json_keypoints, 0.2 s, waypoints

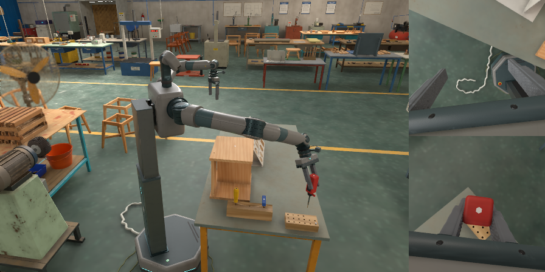R 662 -702 294, 8 -49 -87, -99 -17 1, 42. L 554 422 489, 0 0 -100, 0 -100 0, 128. Base. Camera -354 -1663 1220, 33 84 -44, 93 -37 -1
{"right": {"points": [653.1, -643.1, 398.0, 692.9, -697.0, 293.8, 632.1, -707.3, 294.2]}, "left": {"points": [553.8, 422.1, 609.0, 554.0, 348.0, 489.0, 553.6, 496.0, 488.9]}, "base": [0.0, 0.0, 0.000]}

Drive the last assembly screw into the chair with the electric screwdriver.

{"right": {"points": [668.0, -689.4, 364.9, 708.2, -741.8, 261.4, 657.5, -754.6, 261.4]}, "left": {"points": [553.7, 422.4, 608.8, 553.8, 348.1, 489.0, 553.4, 496.1, 488.7]}, "base": [0.1, 0.0, 0.000]}
